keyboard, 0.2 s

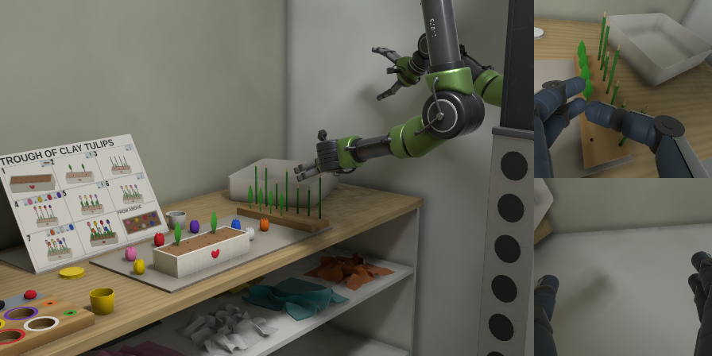R 353 198 2222, -60 12 79, -8 -99 9, 126, tips 0 -75 146, 12 74 147, -12 74 147. L 127 436 1902, -41 42 81, 85 -14 51, 5, tips 0 -22 123, 12 -44 147, -12 -44 147. Base. Camera 611, 0 23 97, 100 0 0

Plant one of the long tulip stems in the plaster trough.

L> d19 r8 w2 i2 e6 j5
